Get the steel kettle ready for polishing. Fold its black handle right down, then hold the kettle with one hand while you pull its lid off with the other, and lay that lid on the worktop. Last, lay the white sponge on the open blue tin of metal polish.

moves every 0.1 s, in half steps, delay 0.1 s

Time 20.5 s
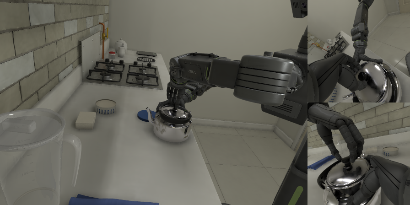C524 R533600446495557418401490499080t516470591i518607593m504608593r491610589l475603572e614564530 L533585441500600500494500400033t512483604i518437605m503438605r489437602l477435592e558527352

Rt495502501r499497503 L500510500
R501514496t492502502r499496503 Lt500496500i500505500m500504500r500506500l500504500
Rm497496503r500495503 Lt500501500i500505500m500504500r500506500l500504500
Rt490503502m496495503r500495503 Lt500502500i500505500m500504500r500506500l500504500
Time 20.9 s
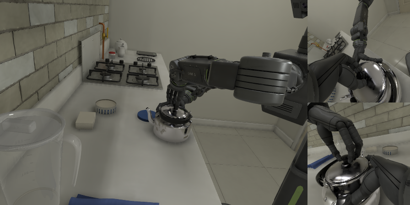C524 R533602446495558418400491499080t520470591i518607593m506611592r489610589l475603572e615566530 L533586441500600500494500400024t513479604i518443605m503442605r489444602l477439592e558528352

Rt490503502m496494503r500495503 Li500505500m500504500r500506500l500505500
Rt489503502r500495503 Li500505500m500504500r500506500l500505500
Rt487504503m495493504r500494503 Li500505500m500504500r500506500l500506500
Rt486504503m495493504 Li500505500m500504500r500506500l500506500
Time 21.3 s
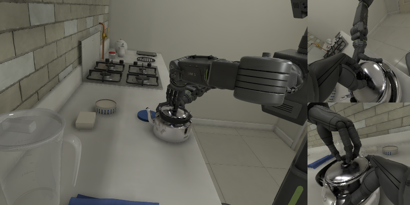C524 R533602446495558418400490499080t520470591i518607593m505610592r489609589l475603572e615566529 L533586441500600500494500400021t513481604i518449605m503447605r489452603l477445592e558528352

Rt485505502m495492504r501494504 L500500498i500501500m500504500r500505499l500506500
Rt484505502 L499500496t500499500i499502499m500501500r500502499l500506500
Rt483505502m495491504 Lt500493499i499504498r500499500
Rt482506503r502493504 Lt501487498i499508498m500502499r500499500
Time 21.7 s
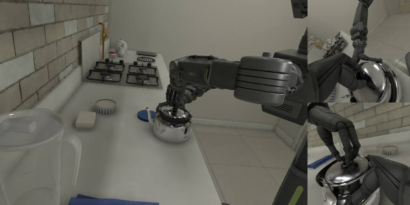C524 R533601446495558418400490499080t518470591i518607593m504610592r488609590l475603572e615566529 L533586441500600500494500400019t513481604i518450606m503449606r489457602l476452592e558528352

Rm495490505 Lt502482495i499511496m501504498
Rt483506503 Li499512496m501505498
Rt483507503m495489505 Lt501484495i499514495m500507497r500502500l501502500
Rt492505503i500497502m498495502r501497502l501495505
R503516495t494506504i500496502m499496501r501498501e505520495
Rt495506504i500496502l501496504e505522493
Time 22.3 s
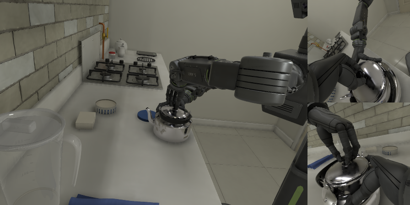C524 R533601446495558418400491499080t518470591i518607593m504610593r488609590l475602573e615566529 L533587441500600500494500400013t513476604i517451606m503449605r489457602l477455592e558528352

Rm498496502r501498501
R501514494m498496502r501498501 L498494500
L500486498
L498480498
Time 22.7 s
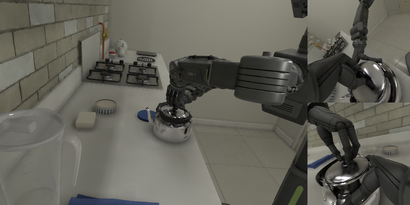C524 R533602446495558418400491499080t520471591i518606593m506611591r489610589l476598577e615567529 L533587441500600500494500400013t513476604i517451606m503450605r489458602l477456592e558528352

L500474498t501483495i500513495m501507498r500501500l500501500
L501470496
L500460492
L500462490
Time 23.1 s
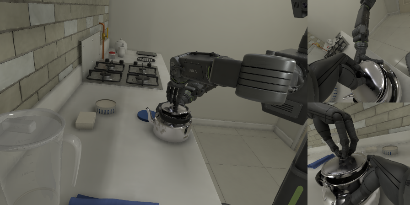C524 R533602446495558418400491499080t521471591i518606593m506611591r489610589l476598577e615567529 L533583441500600500494500400010t513475604i518453605m503451605r489458602l477456592e559527351

L500474492
hold
hold
hold
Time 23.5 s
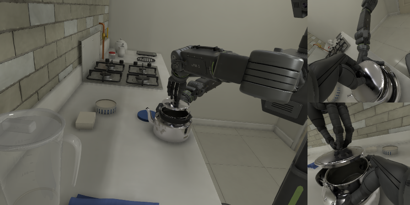C524 R533602446495558418400491499080t521471591i518606593m506611591r489610589l476598577e615567529 L533578440500600500494500400010t513475604i518453605m503451605r489459602l477457592e561525350

hold
R502504498t496503502i500499501m499498501r500499500 L500498478t501485496i499511497
R502492502t501500500i500500501m500500501r500500501e507512504 L501498453t501486496i499510497m501506498
R502474509t500499499i500501499m500501499r500501499l500501499e512510511 L500498420t501487496
R505456517t500498498i500502498l499502498e511500516 L502496396m500505498
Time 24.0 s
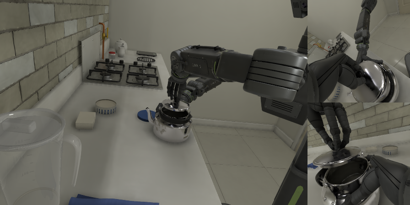C524 R533602447496558419400491499080t521471591i519606593m506611591r489610589l476598577e615567529 L532578437500600500494500400010t512475604i519453606m503451606r489459602l477457592e563523349

R507442534t498497497i500503497l499503497 L503496382t501487496
R509438555t496499498i499503497m499500500l498506493 L506498381
R511438578t494500499m498499500 L506512387
R509440596t494500500 L504530399t501488497
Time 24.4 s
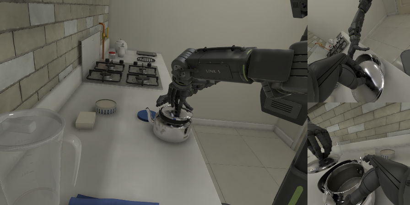C524 R533593452495558418400490499080t519468589i519608591m506612590r489611588l475602574e618566534 L532578418500600501494501400010t512475604i518454606m503451606r489459602l477457592e578517343

R509442606t496500500 L503560415
R509444606i500501500m499500500 L502582431
R510452592 L503600444
R508462571 L503602454
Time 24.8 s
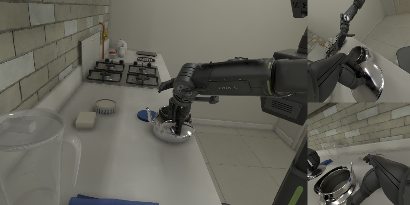C524 R534583469495558418400490499080t513468589i518610590m504610590r489611588l474605570e625562543 L532586402500600501494501400010t512475604i518454606m503451606r489459602l477457592e586519340

R506476542 L502592468
L504574482
Rt499500500 L504558493
L503546496
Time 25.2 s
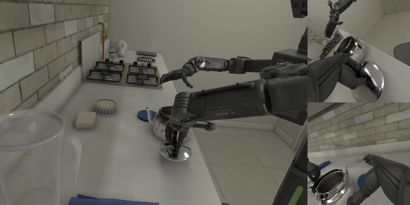C524 R535578478495558418400490499080t513468589i518610590m503611590r489611588l474605570e628561547 L532603396500600501494501400010t512475604i518454606m503451606r489459602l477457592e583523340

L502530498
L502516500t502491497i499507497m501503498
L504508501t501497499i500502499m500501499
L504504501t500501500i500499500m500499500r500499500l500499500
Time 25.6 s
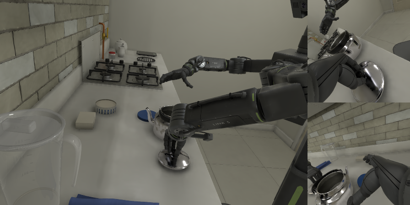C524 R535578478495558418400490499080t513469589i518610590m503611590r489611588l474605570e628561547 L532610396500600500494500400010t512476604i518454606m503451606r489459602l477457592e581525340

L504502501i500498500m500499500r500498500l500498500
Lt500502500i500498500m500498500r500497500l500497500
Lt500502500i500498500m500497500r500497500l500497500
Lt500505500i500493500m500492500r500493500l500493500
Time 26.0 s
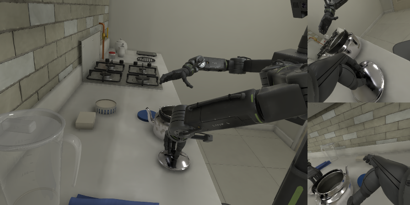C524 R535578478495557418400490499080t513469589i518610590m503611590r489611588l474605570e628561547 L532610396500600500494500400014t513478604i519452606m503449606r489457602l477455592e580526340

L502498500t500510500i500483499m500488500r500482500l499485500
Lt500508500i499486499r500485500l500483500
Lt500504500i499492499
R502500500 Lt500499500r500494500l501493499
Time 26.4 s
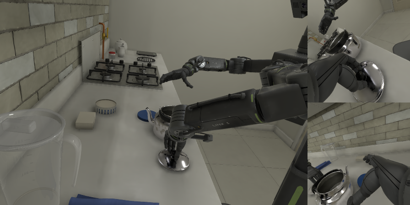C524 R535578478495557418400490499080t513469589i518610590m503611590r489611588l474605570e628561547 L532610396500600500494500400035t512486604i519438605m503438606r489442602l476442592e580526340

L504498501
Ll500499500
hold
hold
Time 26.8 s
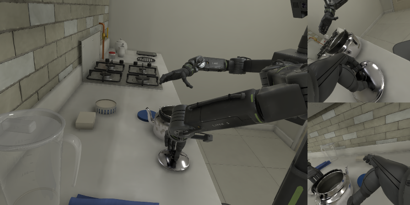C524 R535579478495557418400490499080t513469589i518610590m503611590r489611588l474605570e628561546 L532610396500600500494500400036t513485604i518437605m503436606r489437602l477435592e580526340

L504478501t500506500i500494500m501495499r500494500l500494500
L504456501
R504498501 L504424503
L503404505t500502500m500498500
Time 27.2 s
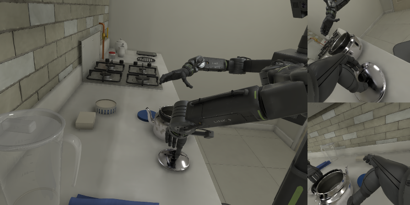C524 R535579478495557418400490499080t513469589i518610590m503611590r489611588l474605570e628561546 L532606396500600500494500400045t512489604i518432605m504432605r489432602l477430592e582525340

L502402521506500499500e524474501
L502414541511502498500
L500434569519502498500
L500448592523504498500
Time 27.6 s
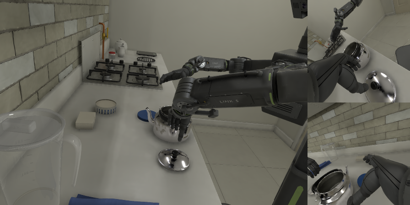C524 R535579478495557418400490499080t513469589i518610590m503611590r489611588l474605570e628561546 L532590400500600503493503400047t512491604i518431605m503431605r489431602l477429592e586520340

L500458604527504497500
L501462606527504497500
L502466592523502498500
L504474570518502500500
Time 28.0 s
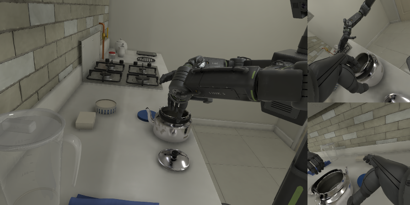C524 R535579478495558418400490499080t513469589i518610590m503611590r489611588l474605570e628561546 L532583418502598518491518402047t512490604i518431605m503431605r489431602l477429592e580524340

L504484542
L504492519506500499500
hold
hold
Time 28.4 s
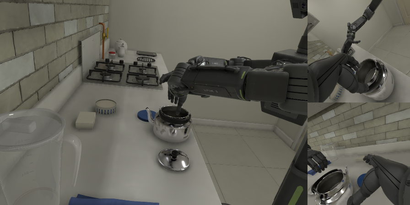C524 R535579478495557418400490499080t513469589i518610590m503611590r489611588l474605570e628561547 L532581425503597524491524403047t512490604i518431605m503431605r489431602l477429592e576526341

hold
L500524498
L498546498
L501554496
L500548498
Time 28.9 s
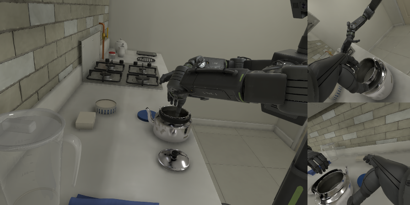C524 R535579478495557418400490499080t513469589i518610590m503611590r489611588l474605570e628561547 L532584425503597524491524403047t512490604i518431605m503431605r489431602l477429592e575527342

L502538498
R504498501 L504532501t500496500i500503500m500502500r500503500l500502500
L504522499t500494500i500505500m500505500r500505500l500504500
L502514500l500504500
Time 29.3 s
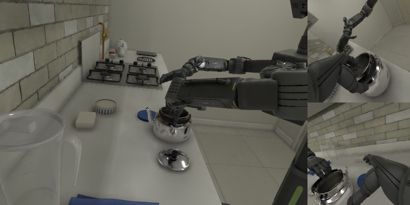C524 R535579478495558418400490499080t513469589i518610590m503611590r489611588l474605570e628561547 L531592425503597524491524403046t512490604i518431605m503431605r489431602l477429592e573529342

Lt500496500i500504500m500504500r500505500l500504500
Lt500496500i500504500m500504500r500505500l500504500
Lm500504500r500505500l500504500
Lt500496500i500504500m500504500r500505500l500504500
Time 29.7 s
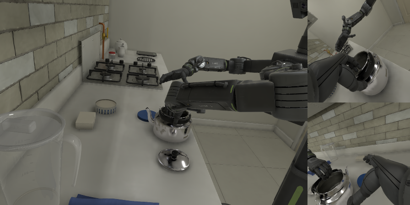C524 R535579478495557418400490499080t513469589i518610590m503611590r489611588l474605570e628561547 L531594425503597524491524403035t513484604i518437605m504437605r489438602l477435592e573529342

L504498499t500496500m500504500r500505500l500504500
Lt500496500i500503500m500504500r501500500l500504500
Lt500501500i500503500m500504500l500504500
Li500503500m500504500l500505500
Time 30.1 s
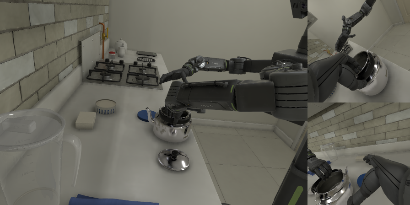C524 R535579478495557418400490499080t513469589i518610590m503611590r489611588l474605570e628561547 L531594425503597524491524403027t512481604i518441605m504442605r489440603l477440592e573529342

Li500503500m500504500l500505500
Li500503500m500502500l500505500
Li500503500m500499500l500506500
Li500503500l500506500
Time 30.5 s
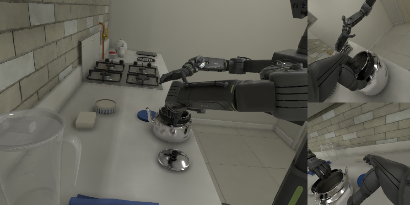C524 R535579478495557418400490499080t513469589i518610590m503611590r489611588l474605570e628561547 L531594425503597524491524403025t512482604i518444605m504445605r490439602l477445592e573529342

Lt501491498m500503499r500501500l500501500
Lt502475492i499511496m500508497r500503499
Lt504462483i499518492m500512495r500505499
Lt505461481i499521491m500512495r500506498
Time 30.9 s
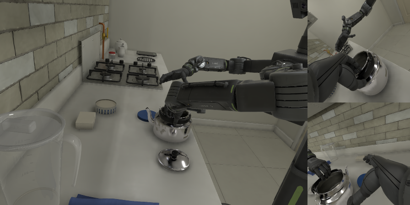C524 R535579478495557418400490499080t513469589i518610590m503611590r489611588l474605570e628561547 L531594425503597524491524403021t513479604i518445605m503445605r490440602l477449592e573529342

Lt505462481i500521491m501513495l500501500
Li500522491m501514495r500506498
Lt505463480
Lt503462480r500505499
